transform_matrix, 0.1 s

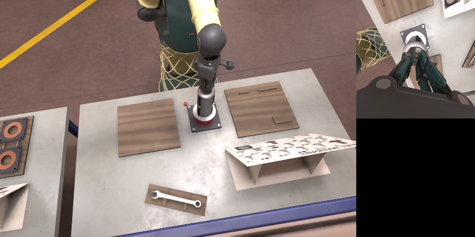R 708 -17 284, 0 0 -100, 84 -55 0, 13. Base. Camera 1200 -153 993, -46 1 -89, 13 99 -6
matrix: 0.547 0.837 -0.002 0.708 0.837 -0.547 -0.003 -0.017 -0.003 0.000 -1.000 0.284; gripper: 0.013
base: 0.000 0.000 0.000

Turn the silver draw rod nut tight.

matrix: 0.547 0.837 -0.002 0.708 0.837 -0.547 -0.003 -0.017 -0.004 0.000 -1.000 0.285; gripper: 0.027
